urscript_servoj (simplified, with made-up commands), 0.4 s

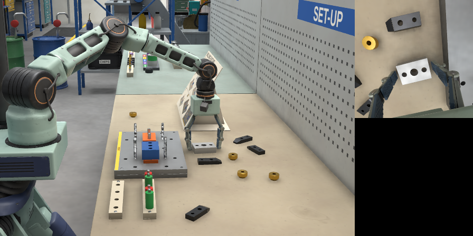R joints -57 69 -49 67 51 65 93, 561 342 23, 0 0 -100, -100 -8 0, 98. Torso joints 347. Base. Camera 312 -1302 630, 9 95 -29, 100 -9 1
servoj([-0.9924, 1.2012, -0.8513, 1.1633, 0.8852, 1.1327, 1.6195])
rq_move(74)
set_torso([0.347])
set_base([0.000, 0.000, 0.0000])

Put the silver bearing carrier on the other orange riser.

servoj([-0.9916, 1.2022, -0.8511, 1.1606, 0.8849, 1.1338, 1.6205])
rq_move(129)
